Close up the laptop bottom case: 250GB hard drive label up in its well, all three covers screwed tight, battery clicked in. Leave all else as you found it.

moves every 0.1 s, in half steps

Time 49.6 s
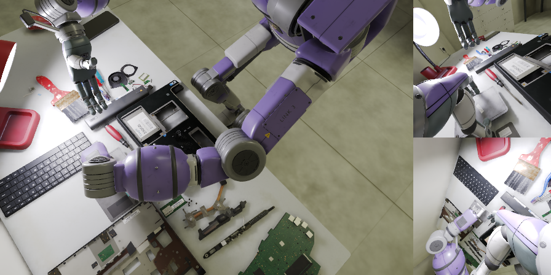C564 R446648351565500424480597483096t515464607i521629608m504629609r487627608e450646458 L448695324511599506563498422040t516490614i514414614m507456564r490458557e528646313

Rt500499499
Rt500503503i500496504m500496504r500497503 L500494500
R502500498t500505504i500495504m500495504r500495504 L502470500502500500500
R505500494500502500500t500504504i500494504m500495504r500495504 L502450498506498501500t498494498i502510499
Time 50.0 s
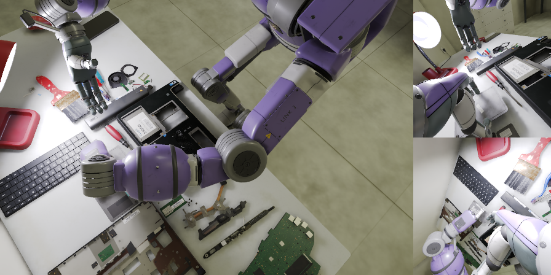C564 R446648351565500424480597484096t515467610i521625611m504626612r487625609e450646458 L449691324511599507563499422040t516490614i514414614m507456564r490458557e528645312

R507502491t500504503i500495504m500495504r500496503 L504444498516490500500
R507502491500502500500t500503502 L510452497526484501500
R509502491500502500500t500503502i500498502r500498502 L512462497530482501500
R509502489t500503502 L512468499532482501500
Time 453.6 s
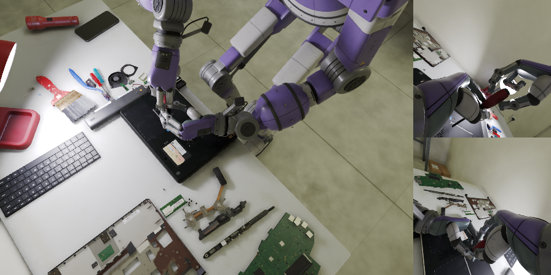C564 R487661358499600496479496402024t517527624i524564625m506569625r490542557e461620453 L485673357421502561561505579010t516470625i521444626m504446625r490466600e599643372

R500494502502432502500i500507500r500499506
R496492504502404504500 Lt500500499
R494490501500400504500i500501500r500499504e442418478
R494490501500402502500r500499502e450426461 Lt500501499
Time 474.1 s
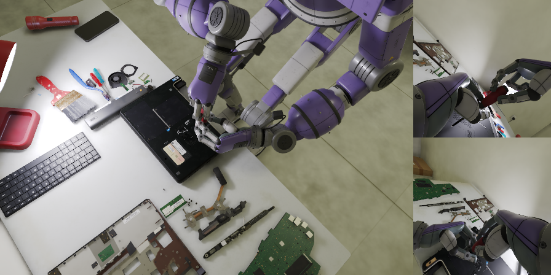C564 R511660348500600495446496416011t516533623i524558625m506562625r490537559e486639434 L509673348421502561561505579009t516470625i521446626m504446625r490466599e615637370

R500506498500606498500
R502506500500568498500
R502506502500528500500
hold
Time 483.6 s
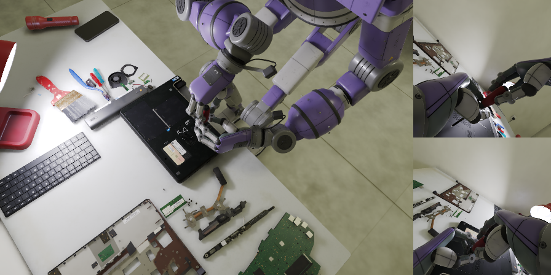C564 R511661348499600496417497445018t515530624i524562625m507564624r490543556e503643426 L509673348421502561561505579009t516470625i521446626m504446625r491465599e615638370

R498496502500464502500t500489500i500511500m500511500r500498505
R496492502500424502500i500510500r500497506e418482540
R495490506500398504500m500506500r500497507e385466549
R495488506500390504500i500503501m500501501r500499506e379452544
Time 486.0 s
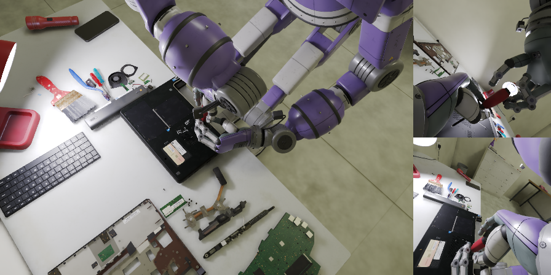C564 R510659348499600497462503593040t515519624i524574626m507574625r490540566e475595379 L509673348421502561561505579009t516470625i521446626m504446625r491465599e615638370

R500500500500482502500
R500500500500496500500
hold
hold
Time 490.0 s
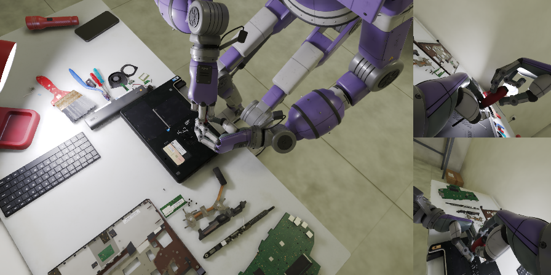C564 R511660348500600496493496400013t514532624i525560625m506560624r490543556e478635438 L509673348421502561561505579009t516470625i521446626m504446625r491465599e615638370

R500506500498614498500t504521493m500492497e626556470
R500506500500612498500
R502506500500608498500e616524447
R504506500500570500500
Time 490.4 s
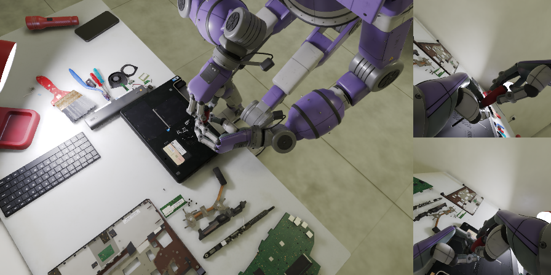C564 R511660348500600495419497441013t515532624i525561625m506560624r490543556e503644430 L509673348421502561561505579009t516470625i521446626m504446625r490465599e615638370

Li501500499r501500500
R500506502502506500500 Lr501500501
Rt504520493
hold
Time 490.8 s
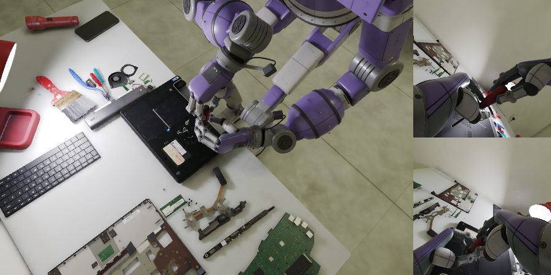C564 R511660348499600496416497446013t515532624i525561625m506560624r490543556e507644428 L509673348421502561561505579009t516470625i521446625m504446625r491466599e615638370

R500500500500500500500
Lr499499501
hold
Lr499499500
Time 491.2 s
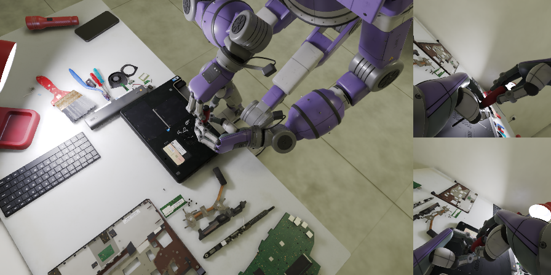C564 R511660348499600496416497446013t515532624i525561625m506560625r490543556e507644428 L509673348421502561561505579009t516470625i522446625m504446625r490466600e615638370

Rt504517495i497488496m500494498 Lr499499500
R500504500t501507498i499495499m500497499 Lr499499500
R500506498500498500500t500499500i500501500m500501500 Lr500499500
Lr501500500
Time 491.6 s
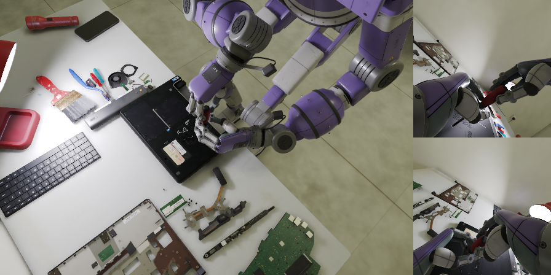C564 R511660348499600496416497446016t515531624i525562626m506561625r490543556e507644428 L509673348421502561561505579009t516470625i522446625m504446625r489465599e615638370

R500506500500498502500t500499500i500502500m500502500
R500502500500498502500t500498500i500502500m500503500 Lr502501501
R500500500500494500500t500496500i500505500m500505500r500500501 Lr502501502
R500496500500462500500t500490500i500510500m500510500r500498505 Lr501501502
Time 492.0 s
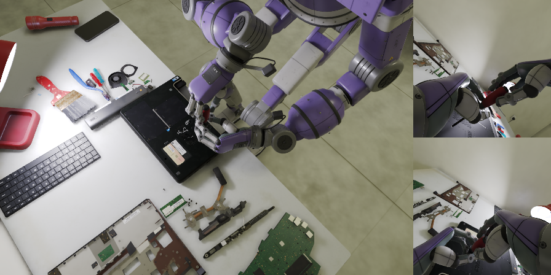C564 R511661348499600496419497441023t515527624i525566626m506565625r490543556e506644429 L509673348421502561561505579009t516470625i522446625m504446625r492466600e615638370

R498494502500422502500i499510500m500510500r500499505e416486540 Lr500501501
R498490504500396504500r500499505 Lr499500499
R498490504502386504500r500499505
R500492504502386504500r500499505e375440528 Lr499499499
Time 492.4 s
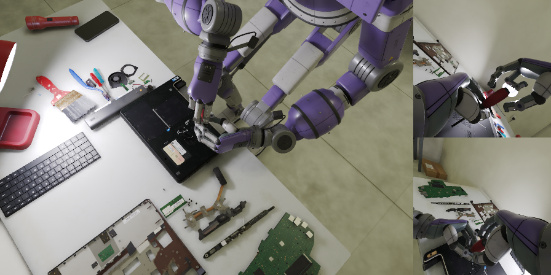C564 R511659349498600496481496402039t515520624i524574626m506574625r490541563e486639437 L509673348421502561561505579009t516470625i522446625m504446625r491466600e615638370

R498494502500384502500e374428511
R498498502500388500500
R498498500502386502500
R496496498502386502500
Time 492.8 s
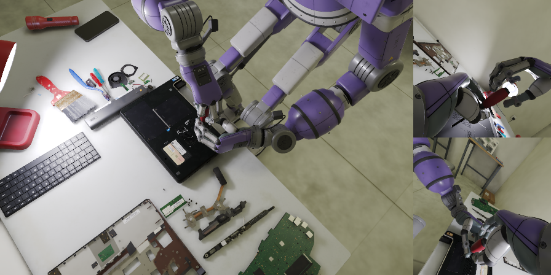C564 R511659349498600496560498420039t515520624i524575626m506574625r490540566e464624435 L509673348421502561561505579009t516470625i522446625m504446625r490465600e615638370

R496498498500384502500
R498498498500386500500
R500498498502386502500
R500498498502386502500
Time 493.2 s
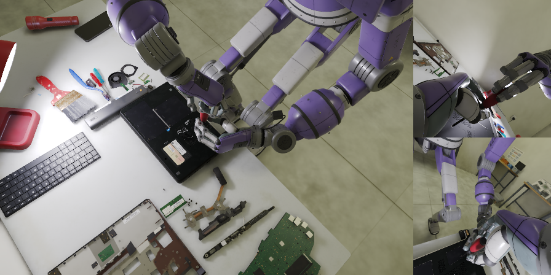C564 R510659349499600496598500481039t515520624i524575626m506574625r490540566e457613419 L509673348421502561561505579009t516470625i522446625m504446625r490465600e615638370

R500498498502386502500
R500498498502384504500
R502498498501386506500
R504498498501384506500e546458406
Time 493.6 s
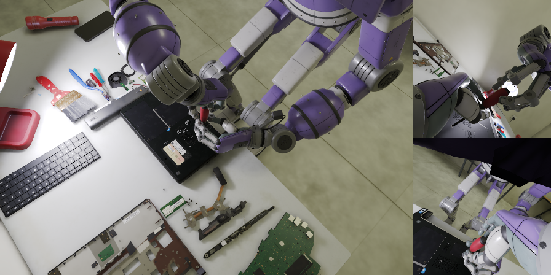C564 R510659348500600496574503567039t515520624i524575626m506574625r490540566e464607399 L509673348421502561561505579009t516470625i522446625m504446625r490465600e615638370

R502498498501384506500e545452414
R500498498501384506500
R500500500503390506500
R500498500502418504500
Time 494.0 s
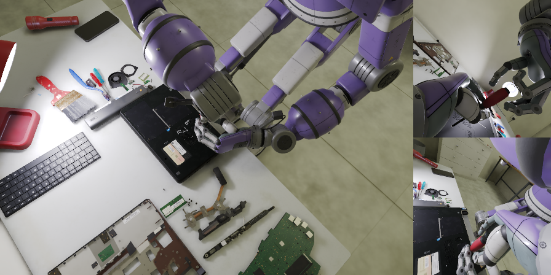C564 R510659348500600496511504599039t515520624i524575626m506574625r490540566e473599384 L509673348421502561561505579009t516470625i522446625m504446625r490465600e615638370

R502498500502452504500
R500500500500482502500
hold
R500500500500500500500
hold
Rt500501501i500498500m500499501
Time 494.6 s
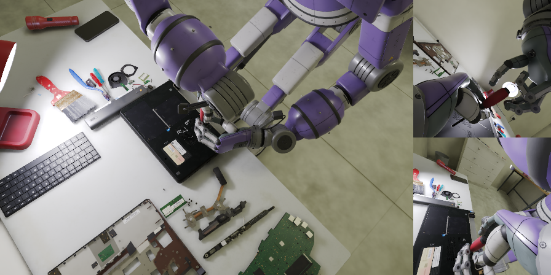C564 R511659348499600497489503599039t515520624i524575626m506574625r490540566e475598382 L509673348421502561561505579009t516470625i522446625m504446625r490465600e615638370

R498500498t500507501i500492500m500494501
R498502496t500512500i500487500m500489500
R499502494t500512500i500488500m500488500
R500504496500502500500t501510497i499495498m500495498
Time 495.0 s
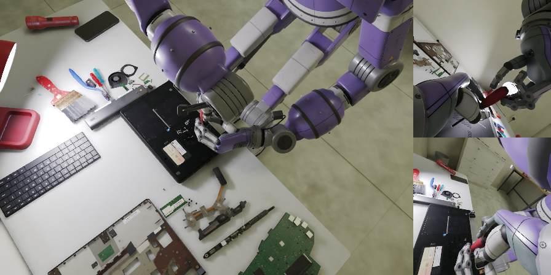C564 R510659348499600497489503599019t515530625i524563626m506564625r490540566e475598381 L509673348421502561561505579009t516470625i522446625m504446625r490465599e615638370

R500504498t502522492i498490496m499490495r500500498
R500506498t504533484i497484493m499485492r500500497 Li499501501
Rt504534484i497482493m499483493
R500506500t505535482i497480492m500483492r500500497
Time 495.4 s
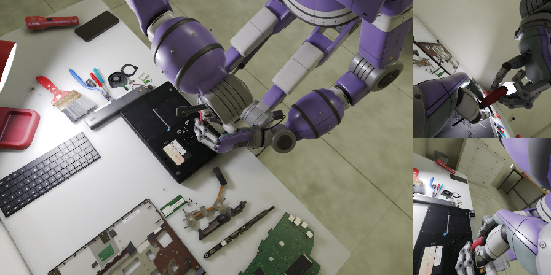C564 R510660347499600497490503599013t515534623i523563625m506563624r490540563e475598381 L509673348421502561561505579009t516470625i521445626m504446625r490465599e615638370

R500508500500502500500t505536481i497479491m500482491r500500497 Li500501499
Li501498500
R500508500t505535482i497479492r500500497 Li501496500
Rt505534483i497480493m498482492 Li501497499
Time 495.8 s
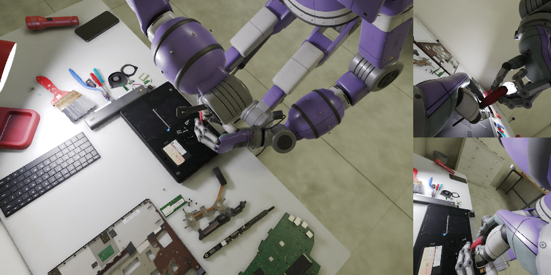C564 R510660347499600497491503600013t515535623i524562625m507563624r490540560e476598381 L509673348421502561561505579010t516470625i521444626m504446625r490465599e615638370

R502508500498502500500t504532484i496482493m498483492r500501497 Li500501499
Rt504529486i495484494m498485493 Li500503500
R502508500t505526488i496485494m499487494 Li499503500
Rt505525489r500501499
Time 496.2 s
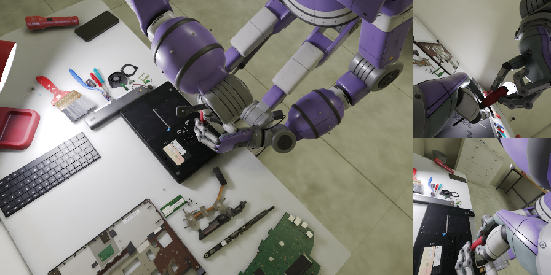C564 R511660347499600497491503600012t514535623i524562625m506562624r490541557e475598381 L509673348421502561561505579010t516470625i522444626m504446625r490465599e615638370

Rt504524490m500488495
Rt504525489r500501499
R500508500500504500500t505527488i497484494m500487494 Lr500500499
R500508500500538498500
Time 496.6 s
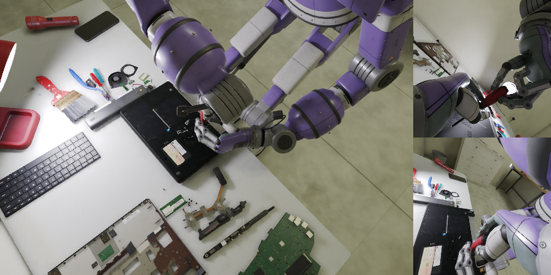C564 R511660347499600497492503600012t514535623i524562625m506562624r490542556e476599381 L509673348421502561561505579009t516470625i521446625m504446625r490465599e615638370

R498508500498584496500t505529487i496483494m499486494e471518533
R496508502498610496500e449508547 Lr500500501
R496508504499620494500e440510560
R498508502499618494500i497482493e444528581
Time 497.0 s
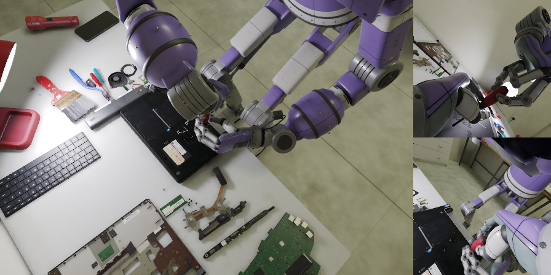C564 R510660348499600496559503581012t515535623i523563625m505562624r490543556e467601390 L509673348421502561561505579009t516470625i521446625m504446625r490466599e615638370

R498508502499620494500e450544595
R498508504499618494500e455542604
R498508504499620494500
R498508504499618494500
